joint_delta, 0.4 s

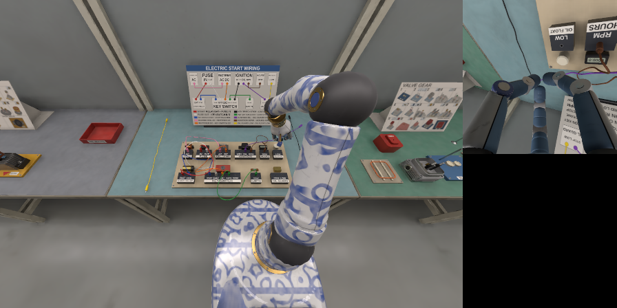R joints 15 26 16 111 -50 44 -12, 533 -117 173, 18 -43 -89, 67 71 -21, 7, tips 0 -8 147, 12 7 147, -12 7 146. Torso joints 577. Base. Head 0 55. Camera 12 151 770, 57 0 -82, 0 -100 0

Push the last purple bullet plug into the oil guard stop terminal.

R561548518400481616123500t500500500i500501499m500500500 B500500500
